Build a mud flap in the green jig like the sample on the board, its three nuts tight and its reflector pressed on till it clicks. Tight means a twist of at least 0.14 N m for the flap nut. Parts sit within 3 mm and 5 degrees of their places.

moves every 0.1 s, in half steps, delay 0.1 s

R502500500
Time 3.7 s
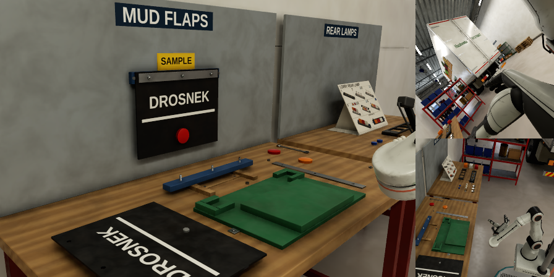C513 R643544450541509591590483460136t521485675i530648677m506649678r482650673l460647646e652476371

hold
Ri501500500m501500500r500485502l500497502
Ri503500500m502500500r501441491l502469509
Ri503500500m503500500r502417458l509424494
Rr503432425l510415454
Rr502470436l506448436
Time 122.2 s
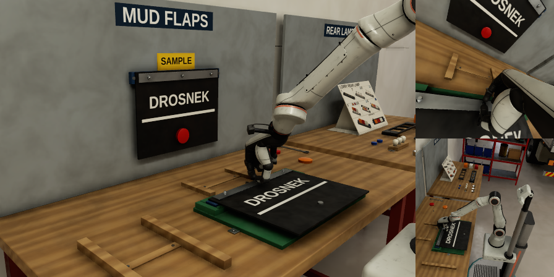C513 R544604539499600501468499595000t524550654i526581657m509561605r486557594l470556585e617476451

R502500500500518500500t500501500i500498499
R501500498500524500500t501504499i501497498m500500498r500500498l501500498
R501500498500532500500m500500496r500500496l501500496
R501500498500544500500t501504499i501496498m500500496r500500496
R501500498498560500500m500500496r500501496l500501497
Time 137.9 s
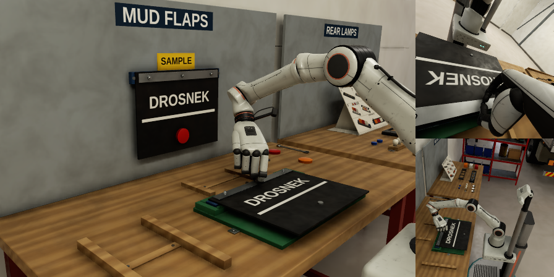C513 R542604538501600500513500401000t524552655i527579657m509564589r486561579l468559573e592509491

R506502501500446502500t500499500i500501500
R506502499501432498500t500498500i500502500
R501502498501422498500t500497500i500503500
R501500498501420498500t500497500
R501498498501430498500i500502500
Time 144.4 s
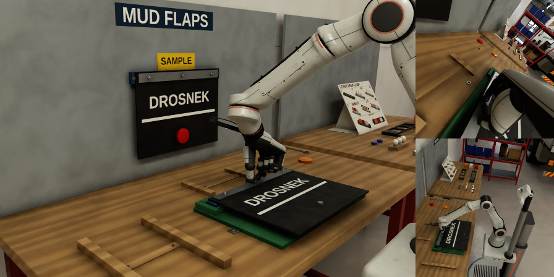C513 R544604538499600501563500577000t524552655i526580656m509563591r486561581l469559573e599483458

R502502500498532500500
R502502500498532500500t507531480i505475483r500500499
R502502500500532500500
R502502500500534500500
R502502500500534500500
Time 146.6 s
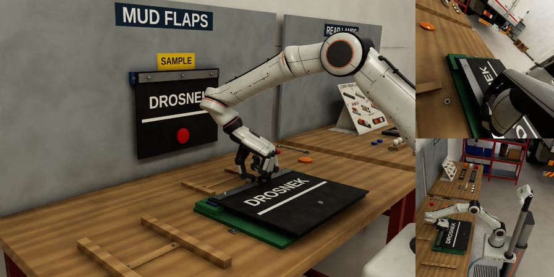C513 R543604538500600501599500486000t522552655i526580656m509564589r486561580l468559572e584502475

Rt499500500i500499500
Rt500499500i500501500
Rt500498500i500502500
Rt500497500i500503500
Rt500496500i499503500
Rt500495500i499503500
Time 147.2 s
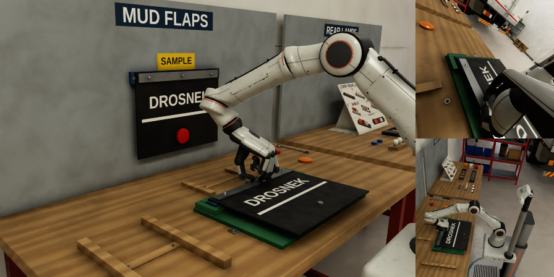C513 R543605538500600500599500486002t522550655i526583656m509564589r486561580l468559572e584502475

Rt501497500i500502500m500499502r500499501l500499501
hold
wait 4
R504498499
Rt501500500m500499505r500499505l501500503
R502498500t501501500i499501500m500499508l501499505
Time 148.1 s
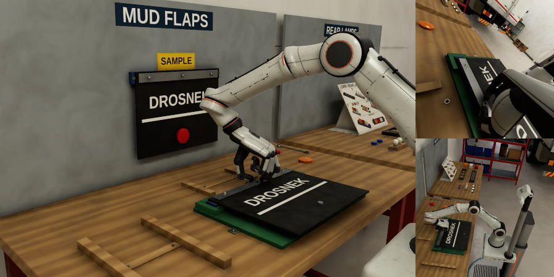C513 R544605538500600500599500485007t522546655i526585656m509563591r486560581l468558573e584502475

Rt501501500m499499510r500499504l501499504
R502498500500478500500t501503499i499499500m499499509r500498509l502498509
R504498501500438500500t502506498i501495499m500500504r500499506l502498505
R502498500500430500500t502510496i502491497m500501497r500501500l501500500
R501498498502462500500t502511495i502490495m500500495r500500496
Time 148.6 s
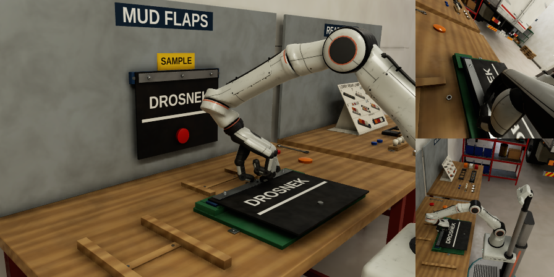C513 R544605538499600500600501507002t524549654i525584656m509561603r486557591l470556583e586498472

Rt500498501i499504502m500500503r500500503l500500503
Rt499497501m500499505r500500503l500500502
Rt499496502i498505503m500500503r500500503l500500503
Rt501510496i502490496l501500500
Rt503523489i504479489m500500496r500500497l501500497
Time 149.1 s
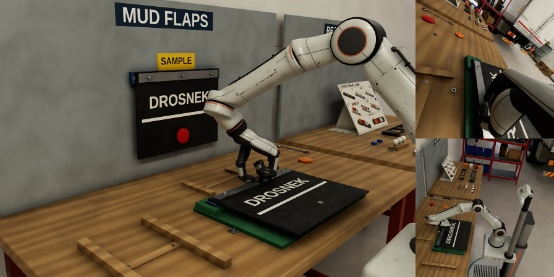C513 R544605538500600500597500523003t524549655i525584656m509561604r486558592l470556583e588495469

Rt504531482i506472481m500500495r500500496
Ri505474483r500500496l501500496
Ri506473483m500500496r500500496l501501497
Rt505530482m500500496r499501496l500501497
Rm500500496r499501496l500501497
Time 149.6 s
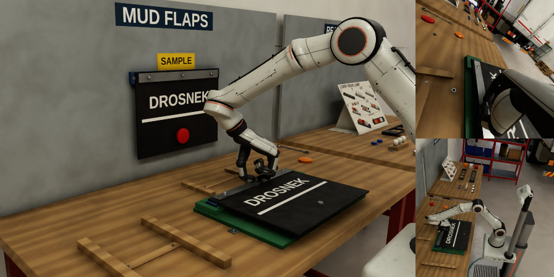C513 R543605538500600500597500523000t524552654i526581656m509561598r486557587l471557579e588495469

Rt505531481m500500496r500501496l500501497
Rm500500496r500501496l500501497
hold
Rm500501497r499502498l500501498
hold
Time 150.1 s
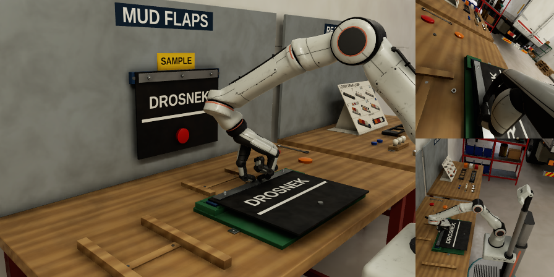C513 R544605538499600500597500523000t524552655i526580656m509561591r486558581l469558574e588495469

R504502499500500500500m500502498r500502499
hold
hold
R504502499500502500500
hold
R504502499500502500500
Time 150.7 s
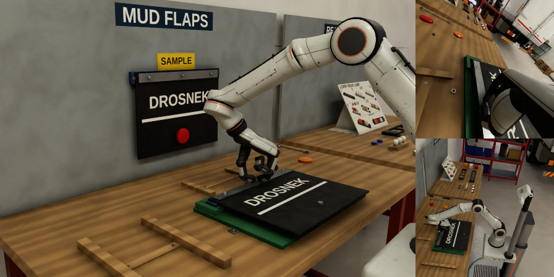C513 R544605538499600501598501521000t524552655i526580656m509564589r486561580l469559573e588495469

R504502499500502500500
R504502499500504500500
R504502499500504500500
R502502500500504500500
R502502500500504500500
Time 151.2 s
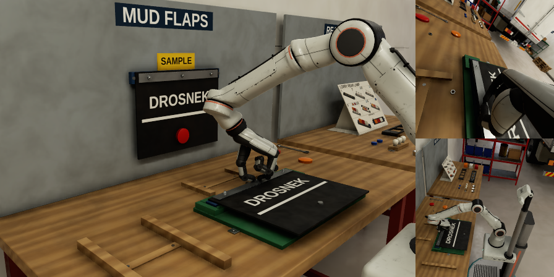C513 R544605538499600501598501518000t523552655i526580656m509564589r486561580l469559573e587496469

R504502499500506500500
R504502499500508500500
R502502500498510500500
R501502498498510500500
R503502497500510498500
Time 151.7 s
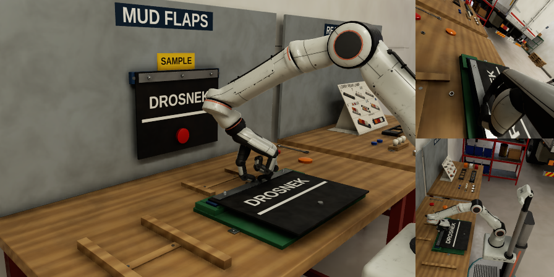C513 R543605538499600500599501510000t523552655i526580656m509564589r486561580l469559573e587497471

R503502497500510498500
R503502497500510500500
R503502497500510500500
R503502497500510500500
R501502498500510500500
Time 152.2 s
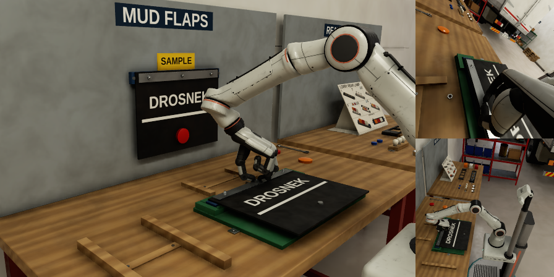C513 R543605538499600500600501501000t522552655i526580656m509564589r486561580l469559573e586499472

R501502498500510500500
R503502495500512500500t509531480r499501499
R501502496500512500500
R501502496498510500500
R501502496498510500500
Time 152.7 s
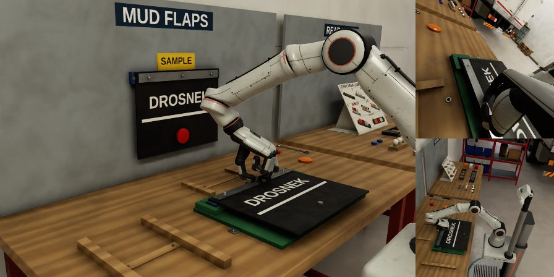C513 R543605538499600501600501492000t521552655i526580656m509564589r485561580l469559573e585500474

R501502496500512500500
R501502496500512500500
R501502496500510500500
R501502496498512500500
R501502496498510500500
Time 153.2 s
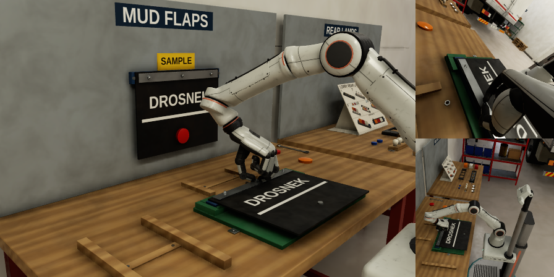C513 R543604538500600501599501483000t521552655i526580656m509564589r485561580l469559572e584502476

hold
hold
R502498500500500500500
hold
hold
hold
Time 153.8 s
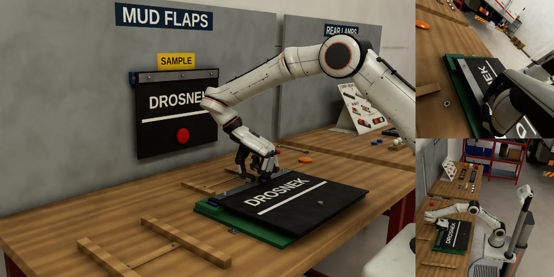C513 R543604538500600500598500481000t521552655i526580656m509564589r485561580l469559572e584503476

R501500498t507520489i503484490
R501500496t501504499i500497499
R501502496500504500500t500499500i500501500
Rt500498500i500502500
Rt500497500i500502500
R503500497t500497500i500503500
Rt500496500i499504500r501500500l499500500
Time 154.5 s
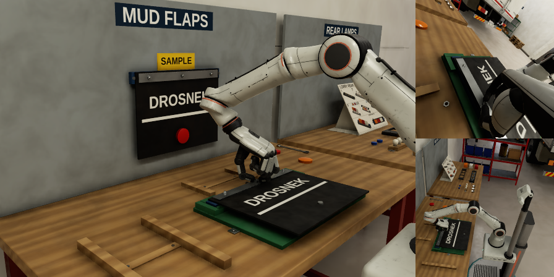C513 R543605538500600500598500479001t521550655i526582656m509564589r485561580l469559572e584503476

R502498500i499504500
Ri499504500
Ri500501500r499500500l501500500
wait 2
Ri500499500
hold
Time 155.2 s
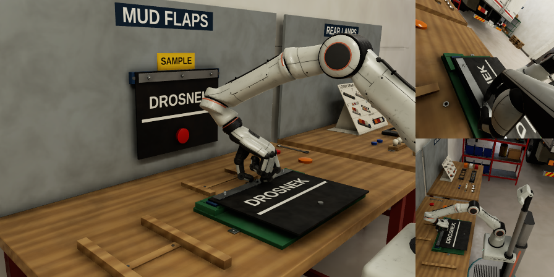C513 R543605538500600500598500479007t521546655i525586656m509564589r486561580l468559572e584503476

hold
R502494500t502497500i500504500m500499506r500499502l501498503
R502490500m500499508r500497509l501499504
R502480501500498502500t503498500m500499508r500499507l501497508
R501470504500494502500m500500509r500499504l501499505
R501462512502484501500i499500501m500500508r500500503l500500504
R499464521505470503500l501500502
